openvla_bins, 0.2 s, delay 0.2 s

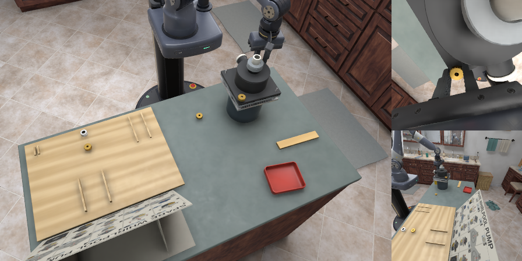R 239 -258 1077, -4 55 83, -99 12 -12, 25. Base. Camera 1782, 3 -55 -83

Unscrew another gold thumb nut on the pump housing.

128 128 129 131 78 52 0 128 128 128
